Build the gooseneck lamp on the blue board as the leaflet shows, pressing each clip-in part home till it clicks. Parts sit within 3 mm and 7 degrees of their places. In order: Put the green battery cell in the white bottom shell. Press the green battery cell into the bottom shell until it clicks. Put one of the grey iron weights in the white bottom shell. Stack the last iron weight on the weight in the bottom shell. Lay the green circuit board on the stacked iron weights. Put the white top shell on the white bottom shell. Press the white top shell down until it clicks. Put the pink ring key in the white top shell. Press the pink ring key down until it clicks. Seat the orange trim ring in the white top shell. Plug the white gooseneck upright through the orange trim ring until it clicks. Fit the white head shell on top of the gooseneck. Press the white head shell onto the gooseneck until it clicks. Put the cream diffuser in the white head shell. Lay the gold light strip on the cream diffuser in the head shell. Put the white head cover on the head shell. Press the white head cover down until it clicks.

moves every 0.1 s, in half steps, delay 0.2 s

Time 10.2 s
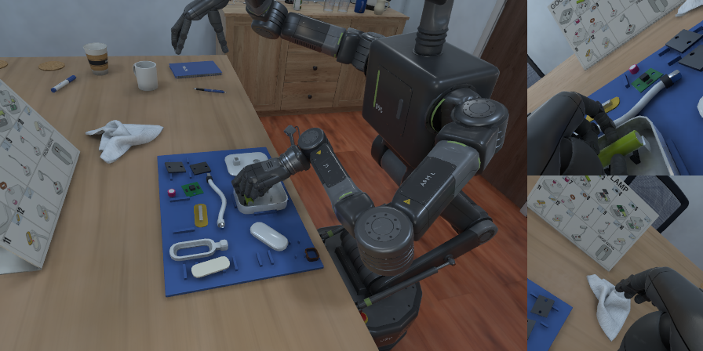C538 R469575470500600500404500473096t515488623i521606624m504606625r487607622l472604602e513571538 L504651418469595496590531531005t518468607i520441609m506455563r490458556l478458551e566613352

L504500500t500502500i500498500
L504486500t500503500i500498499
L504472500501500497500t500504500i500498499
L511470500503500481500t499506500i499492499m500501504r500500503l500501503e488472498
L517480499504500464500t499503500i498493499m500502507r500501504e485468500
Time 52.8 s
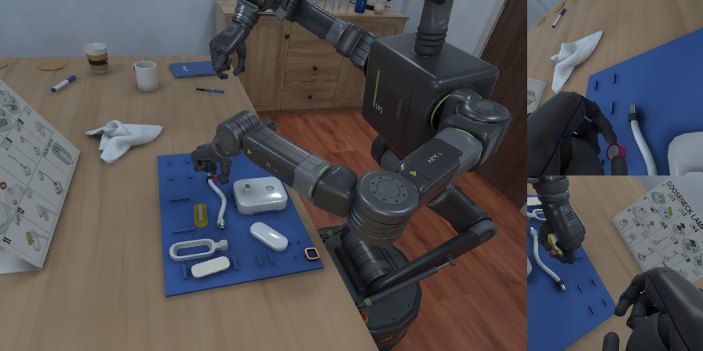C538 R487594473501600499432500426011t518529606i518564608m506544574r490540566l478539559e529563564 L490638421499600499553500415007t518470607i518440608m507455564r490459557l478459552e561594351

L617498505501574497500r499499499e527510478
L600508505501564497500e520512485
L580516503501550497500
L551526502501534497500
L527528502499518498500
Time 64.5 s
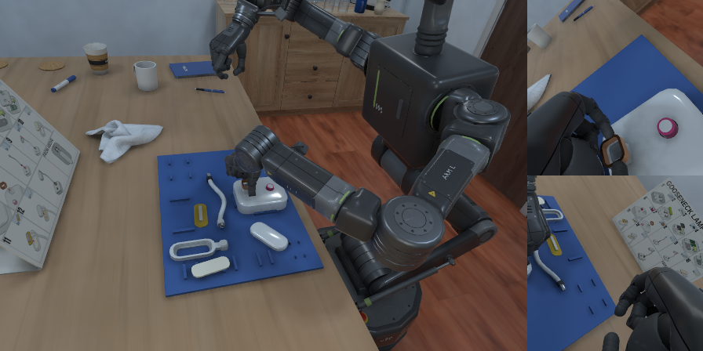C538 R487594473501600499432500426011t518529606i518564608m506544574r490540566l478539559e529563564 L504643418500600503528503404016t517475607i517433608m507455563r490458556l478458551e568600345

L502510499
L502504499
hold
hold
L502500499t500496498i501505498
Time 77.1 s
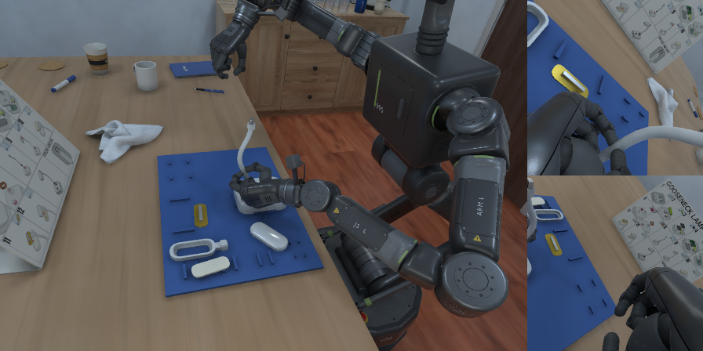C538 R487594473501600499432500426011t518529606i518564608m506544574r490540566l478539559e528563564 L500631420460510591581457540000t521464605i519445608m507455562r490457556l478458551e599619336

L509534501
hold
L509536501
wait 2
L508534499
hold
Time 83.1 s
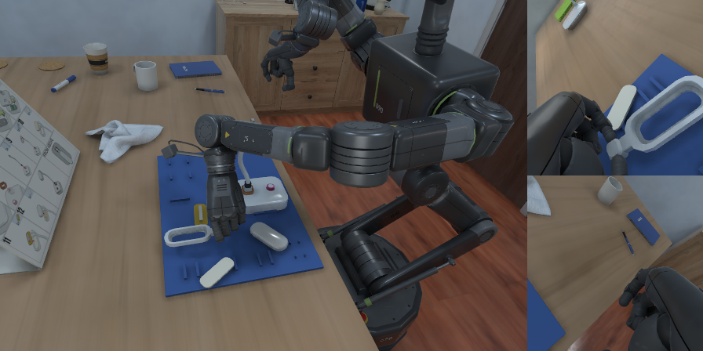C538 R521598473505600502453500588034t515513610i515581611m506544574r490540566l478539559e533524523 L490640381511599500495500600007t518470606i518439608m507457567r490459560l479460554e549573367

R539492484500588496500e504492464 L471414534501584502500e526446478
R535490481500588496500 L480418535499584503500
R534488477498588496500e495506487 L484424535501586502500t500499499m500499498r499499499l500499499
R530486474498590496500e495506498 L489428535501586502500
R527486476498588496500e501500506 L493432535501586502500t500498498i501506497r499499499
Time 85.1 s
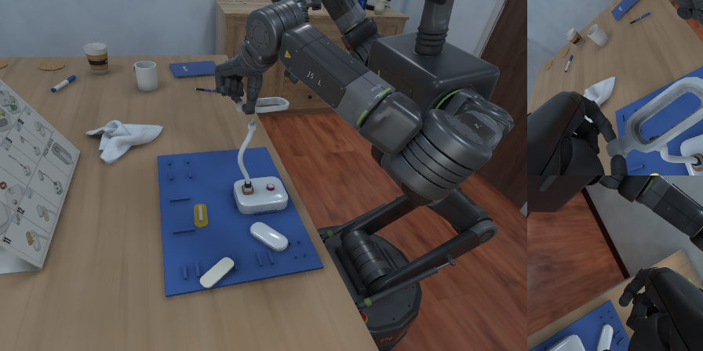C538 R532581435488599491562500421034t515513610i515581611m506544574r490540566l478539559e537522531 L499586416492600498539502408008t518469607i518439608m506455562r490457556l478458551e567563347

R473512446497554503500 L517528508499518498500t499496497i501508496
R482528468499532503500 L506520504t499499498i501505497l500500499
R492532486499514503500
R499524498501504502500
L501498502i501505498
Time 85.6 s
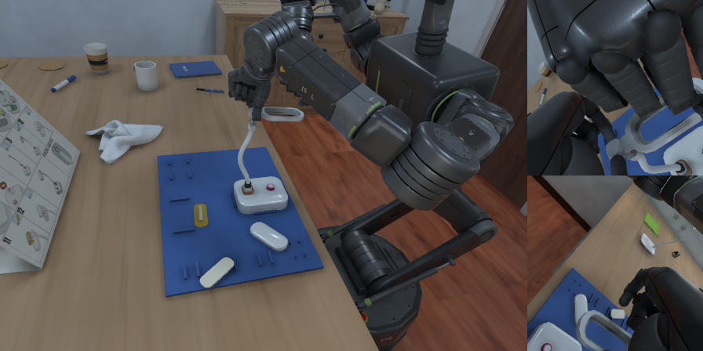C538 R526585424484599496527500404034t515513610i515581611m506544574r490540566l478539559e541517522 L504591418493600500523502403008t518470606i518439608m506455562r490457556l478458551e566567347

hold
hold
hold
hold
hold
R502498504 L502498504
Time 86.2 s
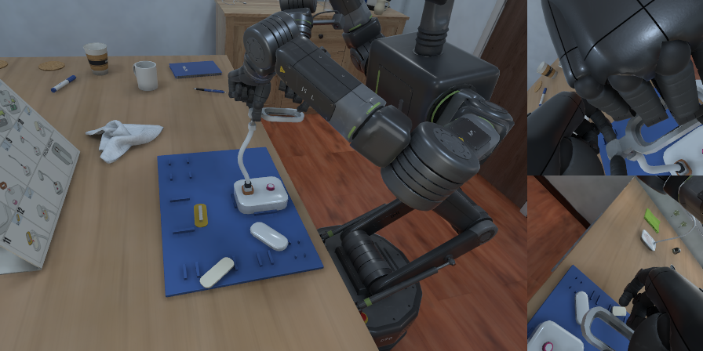C538 R526586424483599496527501404034t515513610i515581611m506544574r490540566l478539559e541517522 L503591418493600500524502403008t518470606i518439608m506455562r490457556l478458550e566567347

hold
R502498504
R502498504
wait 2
R503506503498500501500 L502498504500500496500
R506514504 L502500504502498488500
R506524504 L501502506502498484500
R503528503 L502504504502498484500
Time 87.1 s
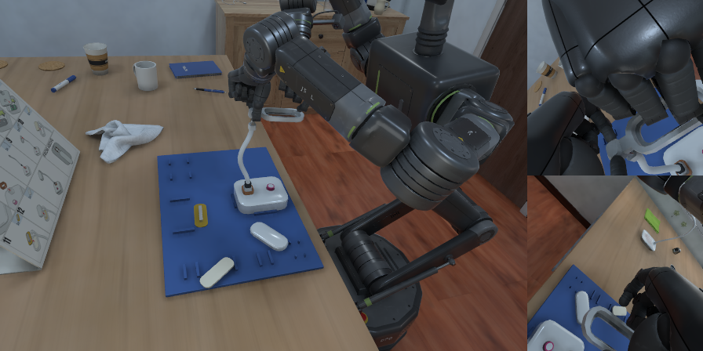C538 R526587425483598495527500404034t515513610i515581611m506544574r490540566l478539559e541517522 L503591418494600500524501403008t518470606i518439608m506455562r490457556l478458550e565567348

R501532502 L502508504
R501532502 L503512501
R503526501 L501514502
R503516501 L503514501
R503508501 L503512501
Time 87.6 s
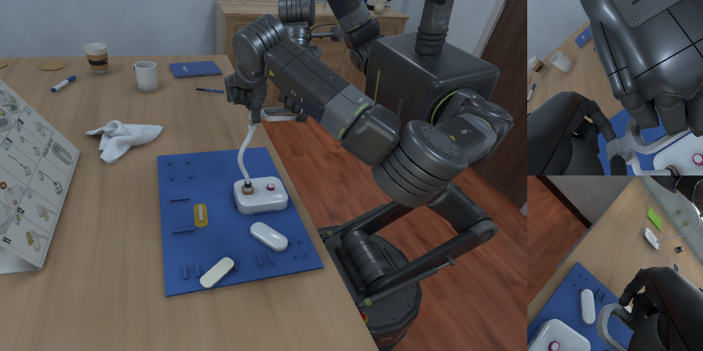C538 R527594425483598495527500404034t515513610i515581611m506544574r490540566l478539559e539518521 L504594419503600501525500403008t518470606i518439608m506455562r490457556l478458550e563568349

L503508501
hold
hold
hold
R501500502t501503497i501497496
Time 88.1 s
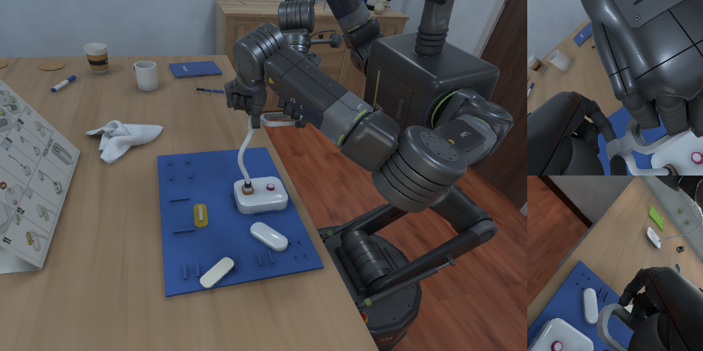C538 R527596425483598495527500404034t515513610i515581611m506544574r490540566l478539559e539519520 L504596419503600501525500403008t518470606i518439608m506455562r490457556l478458550e564569348

Rt501505496i501495496
L501498502
R503500501t500504498i500496499
Rt501505499i501495500
Ri500498500
Rt500502500
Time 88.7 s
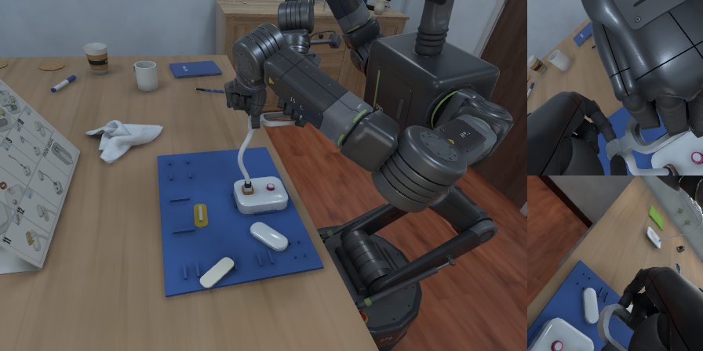C538 R527597425483598495527500404026t516518606i516575607m506544574r490540566l478539559e539519520 L504596419503600501525500403008t518470606i518439608m506455562r490457556l478458550e563569348

Rt500504499i501496498m500500497r500500497l501500498
Rt500506499i501493498
Ri501493498m500500497r500500497l501501497
Rt501507499i501493498m500500497r500500497
Ri501493498m500500497l501500498 Lt500499500i501503499
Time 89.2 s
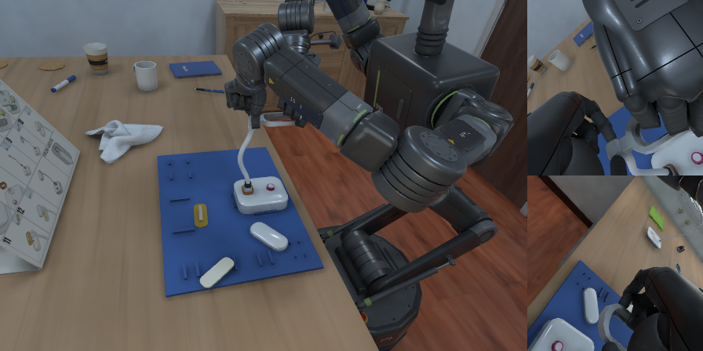C538 R527597425483598495527500404024t516520606i516574607m506544572r490540564l479539557e539519520 L504596419503600501525500403008t518470606i518439608m506455562r490457556l478458550e563569348

Rm500500497r500500497l500500498 L503500501t500500501i500501500
Rm500500497l500500498 Lt500501500i500499500
Rm500500497r500501497l500500498 Lt500502500i500498500
L503492501t500503500i500498499
Rm500500497r500501497l500501498 L501476502t499504501i499497500
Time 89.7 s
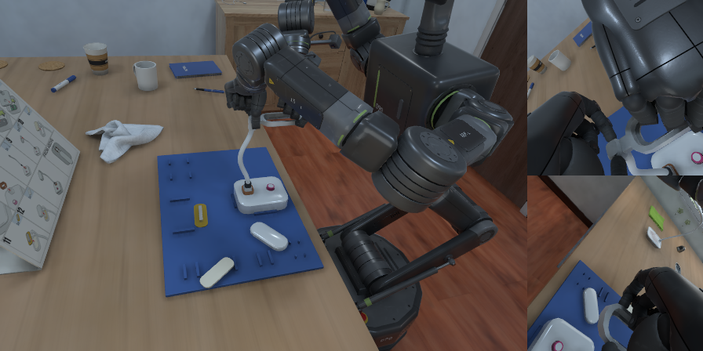C538 R527597425483598495527500404024t516520607i516574607m507544567r490540560l479540554e539519520 L504596419503600501525500403009t518471606i518438608m506455562r490457556l478458550e564570348

R501500502 L502468495t499508500i499491500m500501504r500501504l500502503
L506474482499500503500t499507500i499490500m500502507l500501503
Rt500507498m500501499r500501499l500501499 L510490472497500503500i499493500m500501508r500502507l501502506
L510498467498500505500m500501507
L509506475m500500505r500499503l501500502
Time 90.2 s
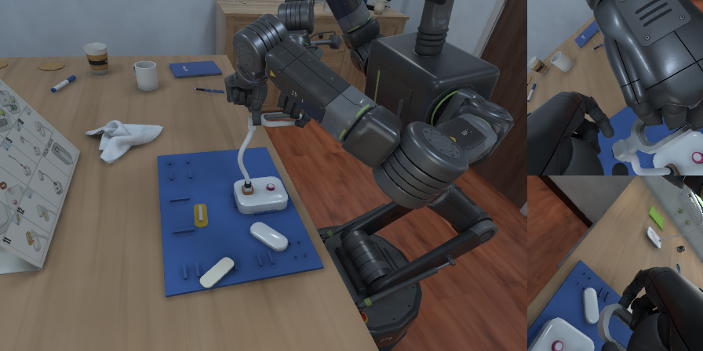C538 R527597425483598495527500404024t516520607i516574607m507544564r490541557l478541552e538519520 L504592417502600501525500403022t517479607i517428608m506456568r490458559l478459553e565568347

Rr499502499 L506514489r500500502l500500502
L504516498r500500502
L502516504
L503518503i500499501l500500502
L503522503r500501501
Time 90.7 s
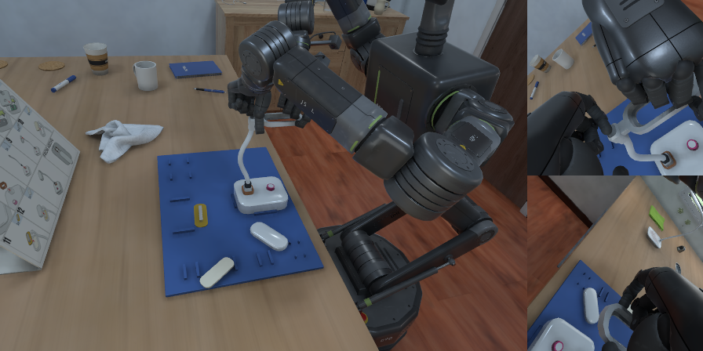C538 R527597425483598495527500404025t516520606i516574607m507545563r490543556l478542551e538519520 L505594412500600501525501403023t517480607i517427606m506457574r490459565l478460558e567570345

L504524500497500499500i499497503l501500501
Li499496504m500500501
Li499495506
hold
hold
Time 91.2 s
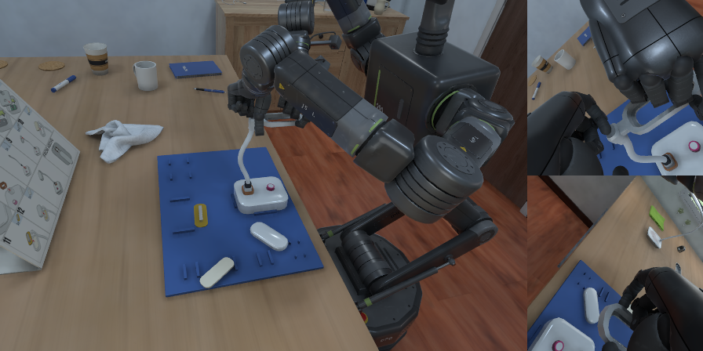C538 R527597425483598495527500404025t516520606i516574607m507545563r490543556l478542551e538519520 L505595413499600502526502403023t516480607i517428604m506457574r490460566l479460559e568571344

Li498494507
hold
Li498493508
R500494500
Li498492508
hold
Li498491507
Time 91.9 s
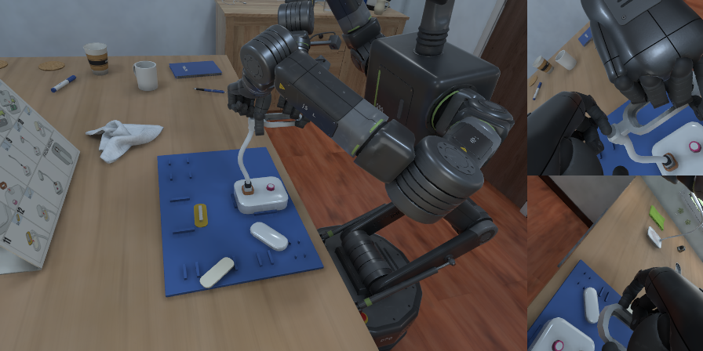C538 R527597425483598495527500404025t516520607i517574607m507545563r490543556l478542551e538519520 L505594413499600502526503403023t516480607i517428607m506457575r490460566l479460559e568571344

hold
Rt500505499i500495499 L504522500i498490507
R502496499t500502500i500498500 L503514501
Rt500499500i500501500 L503504501
R503498501t499499500 L501498502
R501496502t499499500i500502500 L501492502i498491504
R502480504t499498501i500503500 L500478500
R499460507t499495504i499505503m500500502r500499501l500499501 L496468491497498499500i499494501
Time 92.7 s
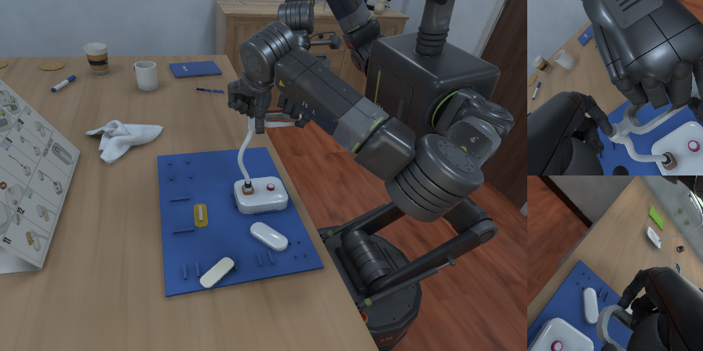C538 R527597424483598495527500404027t516518607i516575608m507545563r490543556l478542551e538519520 L505593412500600501525501403024t516480607i516425611m506457575r490460566l479460559e567570345

R490446528501500497500t500496503m500499505r500499502l500500503 L486488462498496501500i501502498e510492493
R480452554502500495500i499503503m500500506r500498506l500499504 L477530431498492501500i502507496e520514481
R463484583502500490500t500499500m500500506r500499504l501498506e471546584 L471574410498490501500i501507496e523536473
R453524598503500488500m500500506r500499506 L469596407499490498500e524548475
R449560606505498485500m500499505r500499505l501500502e457580592 L468608409499490498500
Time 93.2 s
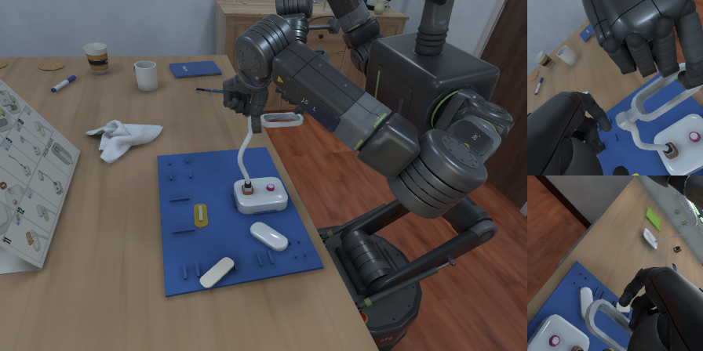C538 R524588431485599496527500404034t515513610i515581611m507544568r490541560l478541554e538521531 L502594403500600500529500404026t517480607i516423610m506457575r490460566l479460559e570571343

R454576602503498488500r500499503l500500502e463584583 L469610411498490501500i500501499
R459588593504498490500r500500502e468586572 L471612412498490501500
R462594584505500491500e479572557 L472610414498490501500
R471596569503500492500r500500501l501500501e479572544 L475608420498490501500
R475594554502500495500e479574537 L475600426499492503500
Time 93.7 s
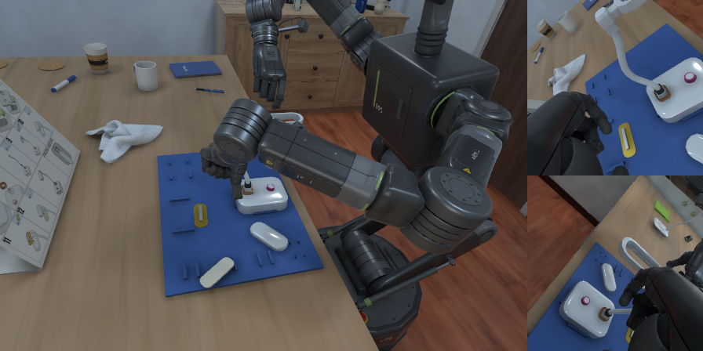C538 R513604455495600498528499404034t515513610i515581611m506543574r490540565l478540559e530540550 L494620381501600500536500407024t516480607i516426607m506457575r490460566l479460559e573583339

R483584537502500495500l501499501 L480588437498494501500
R489574526 L483572449498494501500
R495556513e487534505 L489554463
R499540507e490532507 L494538476
R501520502e492522501 L498520490500498500500
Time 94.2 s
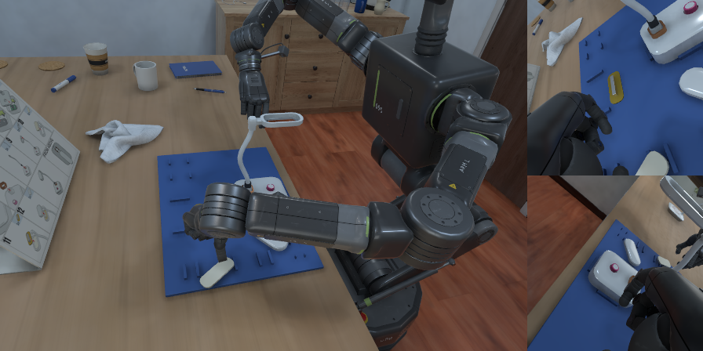C538 R507625465500600500528500404034t515513610i515581611m506543574r490540566l479539560e526554556 L488642365500600499542499409024t516480607i516426607m506457575r490460566l479460559e572592341

Re495512498
hold
hold
hold
L506496498499490498500
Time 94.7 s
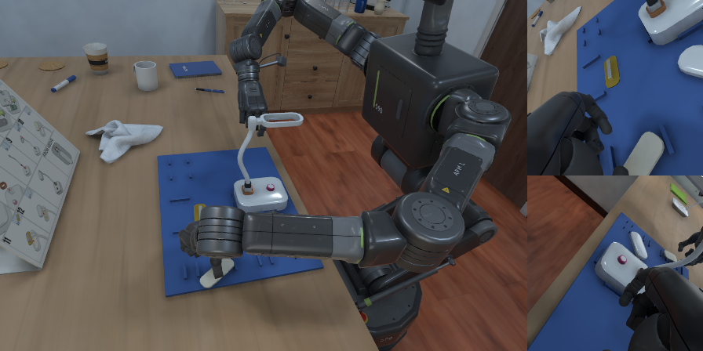C538 R507629466500600500528500404034t515513610i515581611m506543574r490540566l479539560e525557557 L488646362500600499543499410024t516480607i516426607m506457575r490460566l479460559e572594341

L507496497499480494500
L512496493500468489500
L514496492500460485500
L513496490502458484500e519486488
L511498491503462486500
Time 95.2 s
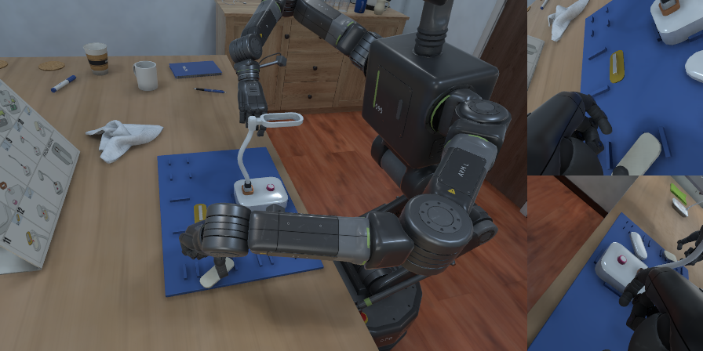C538 R507629466500600500528500404034t515513610i515581611m506543574r490540566l479539560e525557557 L490646361507600499559495419024t516480607i516426607m506457575r490460566l479460559e575593339

L508502494502474490500
L507506495502482495500
L504504498501492497500
hold
R503498501
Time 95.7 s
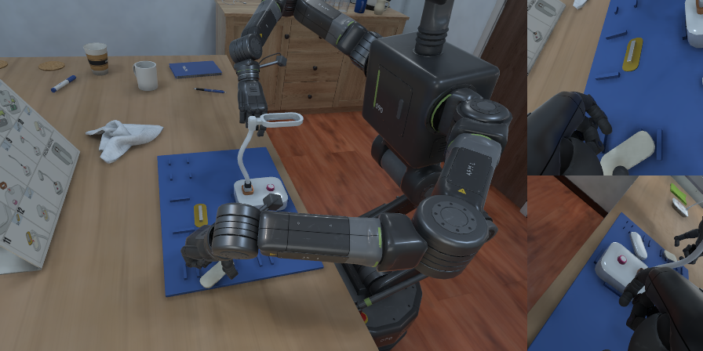C538 R507629466500600500528500404034t515513610i515581611m506543574r490540566l479539560e525557557 L491647360514599504574492433024t516480607i516426607m506457575r490460566l479460559e577591337

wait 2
L501506502
L499514503
L499520503
L499518503
L501518502
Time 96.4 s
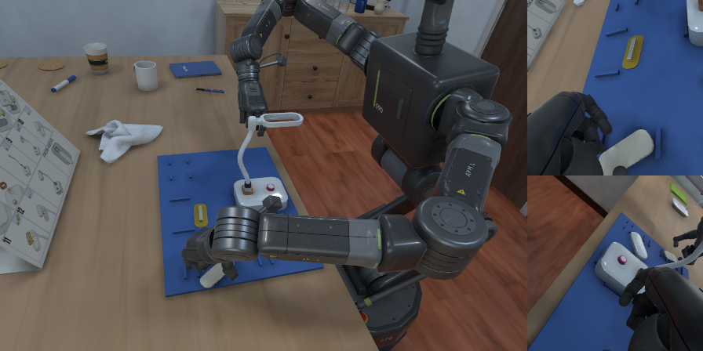C538 R507629466500600500528500404034t515513610i515581611m506543574r490540566l479539560e525557557 L491649360515599504574491433024t516480607i516426607m506457575r490460566l479460559e577592337

L503516501
L504512500
L504506500
hold
hold
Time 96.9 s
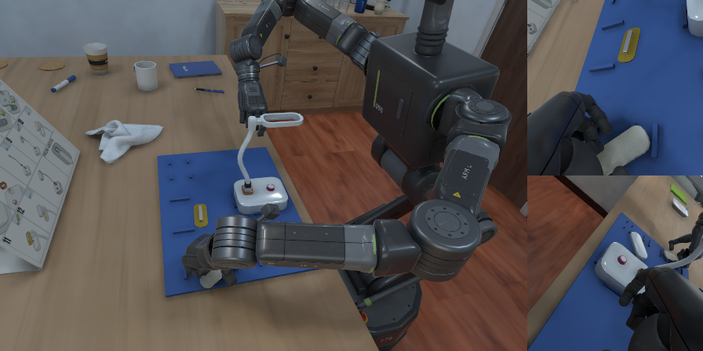C538 R507629466500600500528500404034t515513610i515581611m506543574r490540566l479539560e525557557 L491653360515599504574491433024t516480607i516426607m506457575r490460566l479460559e577594338

hold
L501498502t500496500i500505501
L501500502
Li501505500
Lt501497500i501506500
Li501506500
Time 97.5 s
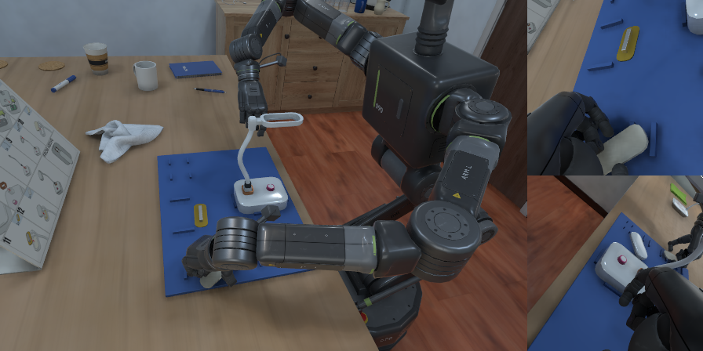C538 R507629466500600500528500404034t515513610i515581611m506543574r490540566l479539560e525557557 L491654360515599504574491433018t516477607i517431608m506457575r490460566l479460559e577595338

Lt501498500i501505500
Lt500500499i500502499m500500499
Lt500496498i501504497m500500497r500500498l500500498
L503496501t500493497i501507496r500500497
L503488501m500500497r500500497l501500497
L503474501t500492497i501510496m500500497r500500497
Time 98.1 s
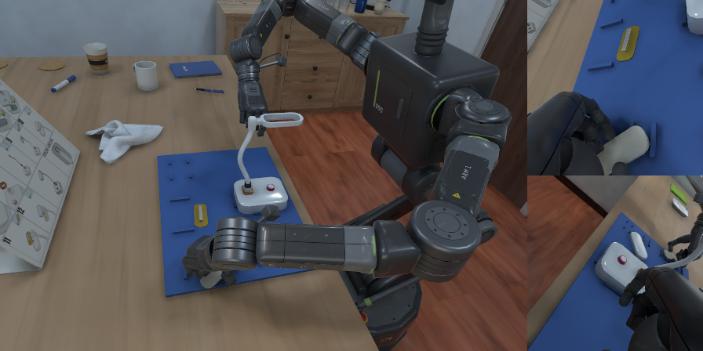C538 R507629466500600500528500404034t515513610i515581611m506543574r490540566l479539560e525557557 L491654360515599504574491433016t517476607i518434608m506457573r490460565l479460558e577595338

L504460505498502501500m500500497r500500497l501500498
L510438519499506503500m500500497r500500497l500500498e505470491
L517422536499510503500m500500497r500500497l500500498e509462490
L525402554500514504500
L533392568500518504500m500500497r500499497l500499498
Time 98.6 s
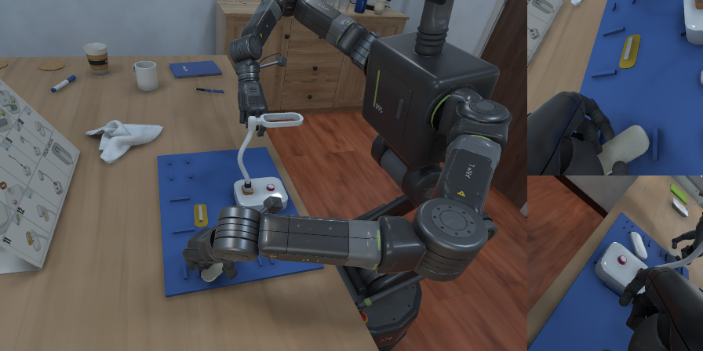C538 R507629466500600500528500404034t515513610i515581611m506543574r490540566l479539560e525557557 L492645362514599503573492432015t517475607i517434608m506456568r490460560l479460555e579589336

L539386581500520504500
L540390585500522504500e504456498
L542394589500522504500m500499498r499499499l500499498
L543394591501524506500
L546396593502524506500
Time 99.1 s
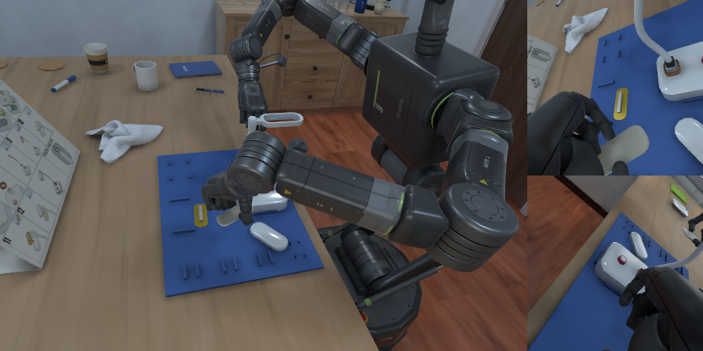C538 R507629466500600500528500404034t515513610i515581611m506543574r490540566l479539560e525557556 L500620379510600500561494421015t517475607i517434608m507456565r490459557l479459552e581579334

L546400593502524506500m500499499r500498499
L545406596502526506500e477458518
L547410602501526506500e472452525
L548422599501526506500e469458529
L548434597502526506500e470466528
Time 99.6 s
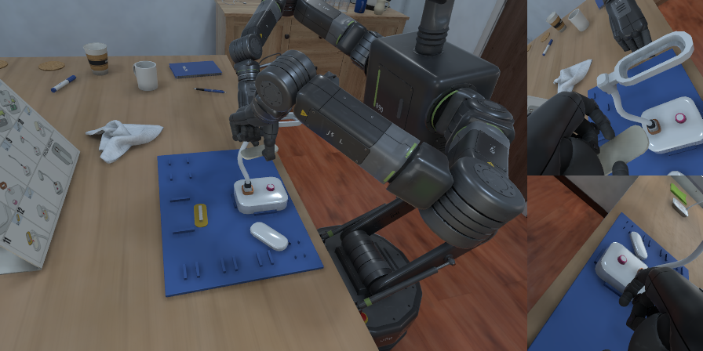C538 R507629466500600500528500404034t515513610i515581611m506543574r490540566l479539560e525557556 L511596402504600499544497410016t517475607i517434608m506455563r490457556l478459551e576569338

L542470584502522504500
L533500567502518504500
L521526539
L511532515503504501500
L505524502
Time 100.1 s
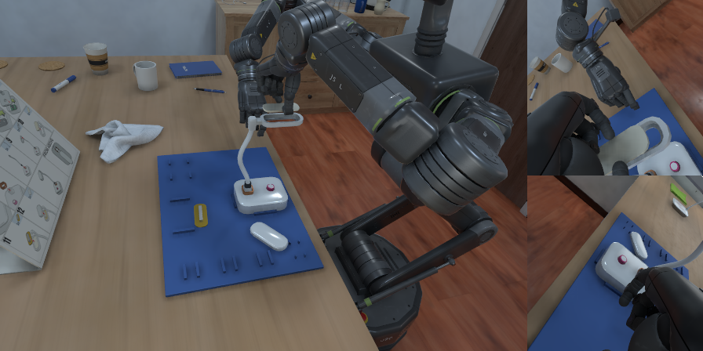C538 R507629466500600500528500404034t515513610i515581611m506543574r490540566l479539560e525557557 L520588422500600499527499404016t517475607i517434608m506455563r490457556l478459551e571565343

hold
hold
hold
hold
hold
L501498497
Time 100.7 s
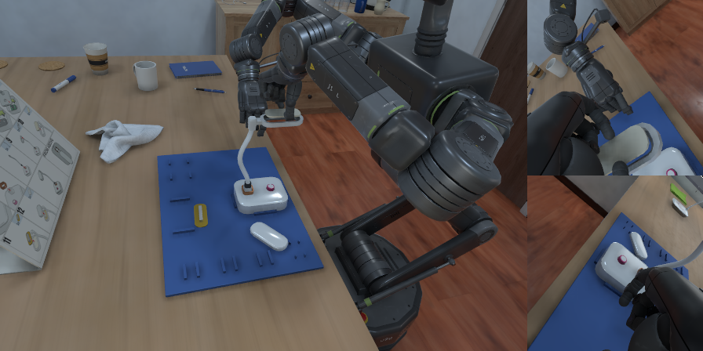C538 R507629466500600500528500404034t515513610i515581611m506543574r490540566l479539560e525557557 L521592423500600500526500404016t517475607i517434608m506455563r490457556l478459551e571567342

hold
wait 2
L503500501498502496500
L502502504499502494500
L502508504499502494500
L503510501
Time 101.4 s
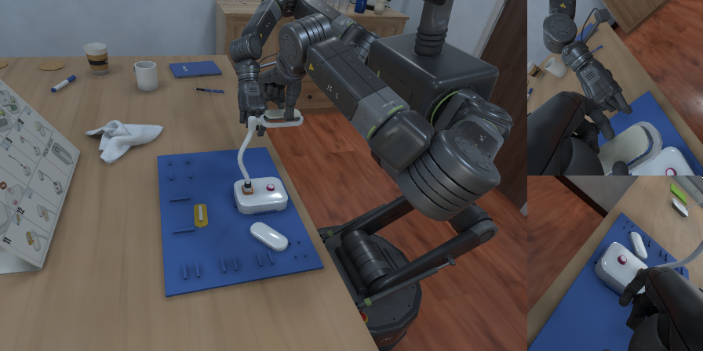C538 R507629466500600500528500404034t515513610i515581611m506543574r490540566l479539560e525557557 L521592423502600499526499403016t517475607i517434608m506455563r490457556l478459551e570567343

L503510501
L503508501
hold
hold
hold
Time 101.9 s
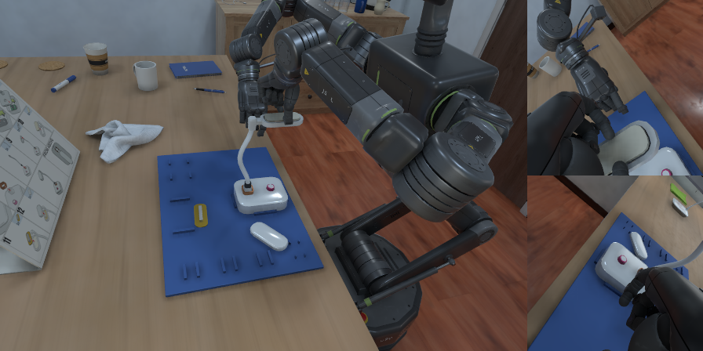C538 R507629466500600500528500404034t515513610i515581611m506543574r490540566l479539560e525557557 L521595423503600499525499403016t517475607i517434608m506455563r490457556l478459551e570569343

L502500499t499494497i501507497
L503500497t500498499i501503499
Lt500501500i500499500
L503496497t500502500
L501478497t500503500i500498500
L493458494t500503500i500497500
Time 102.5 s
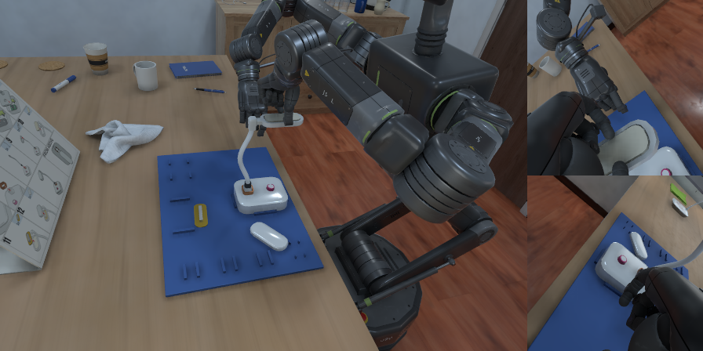C538 R507629466500600500528500404034t515513610i515581611m506543574r490540566l479539560e525557557 L521595423503600499525499403017t517476607i517433608m506455563r490457556l478459551e570569343

L465450480t499506500i499492500m500501505r500500503l501502502e487478516
L432462462501502502500t498511505i498487503m500501506r500501504l500502505e479486522
L402494444t498508504i498489504m500500506r500502507l500501504e467498529
L389530438499502503500m500500506l500499504
L387560437499502503500m500501505r500500503l501500504
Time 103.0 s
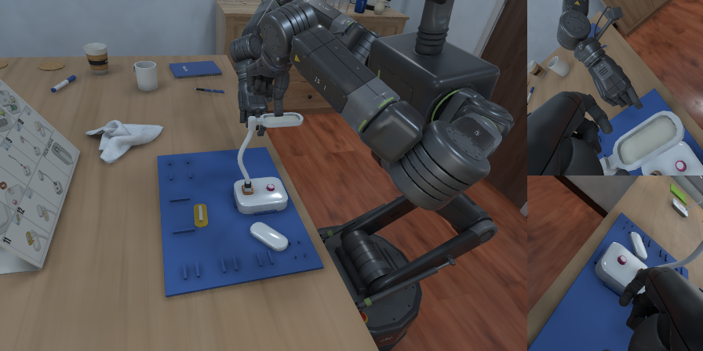C538 R507629466500600500528500404034t515513610i515581611m506543574r490540566l479539560e525557556 L509587417503600500525499403034t516487611i516420611m506456568r490458560l478460555e566566347

L396576444499504503500m500501504r500500502l501501504
L405594449499504503500r500500502
L417604459e463544540
L432620468500502504500r500501501e469550535
L448628479500504504500r500501501e475556532
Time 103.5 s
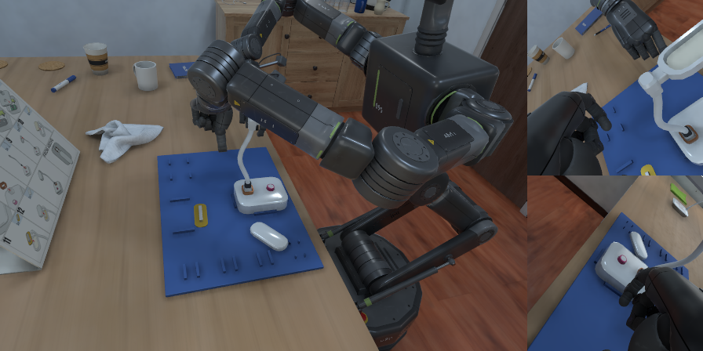C538 R507629466500600500528500404034t515513610i515581611m506543574r490540566l479539560e525557557 L484607403502600500522499403035t515488611i515419612m506456574r490459565l479461559e556576356

L466634491500504504500
L480626500
L495608504
L503590507499500503500
L506566504
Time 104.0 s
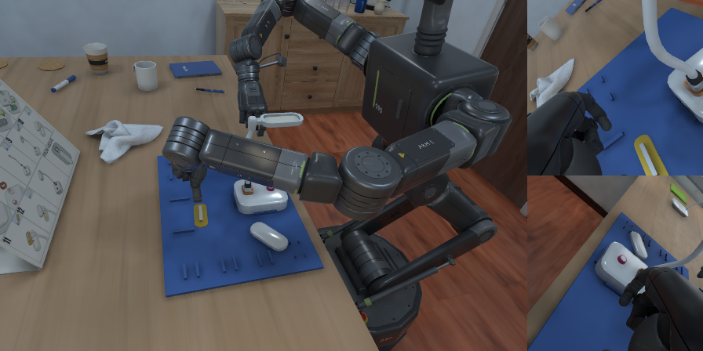C538 R507629466500600500528500404034t515513610i515581611m506543574r490540566l479539560e525557557 L475637401500600500520500402035t515488611i515419612m506456574r490460566l479461559e552590361

L505546502
L503524501
hold
hold
hold
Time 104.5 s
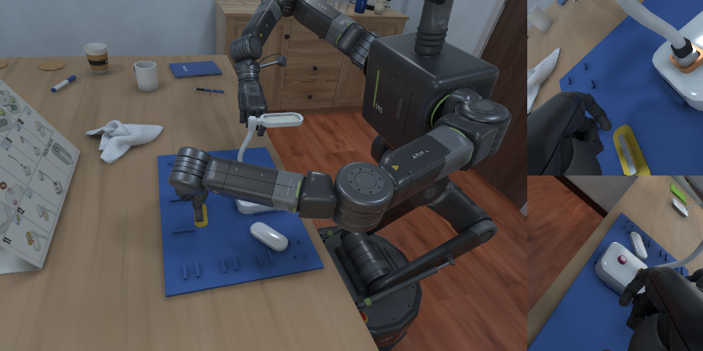C538 R507629466500600500528500404034t515513610i515581611m506543574r490540566l479539560e525557557 L476648402499600500520500402035t515488611i515419612m506456574r490460566l479461559e553596362

L504506500501502502500e498498501
L504518500
L504526500
L502526499
L502516499
L502506499
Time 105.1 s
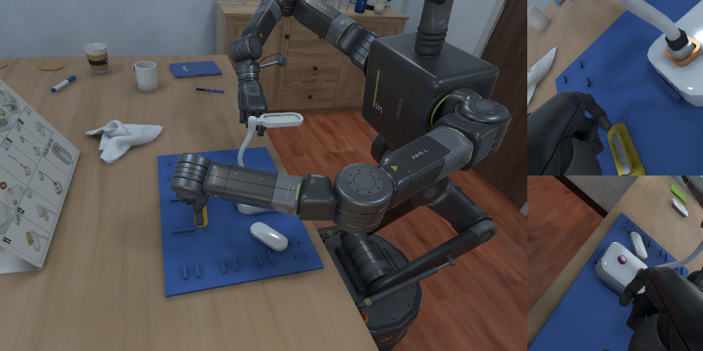C538 R507629466500600500528500404034t515513610i515581611m506543574r490540566l479539560e525557557 L476652402499600500519500402035t515488611i515419612m506456574r490460566l479461559e553598362

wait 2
L503502501t501495495i501505495
L503506501
L503506501
L502502499t499500500i500500501
Lt500497501i500503501m500500499r500500498l500500499
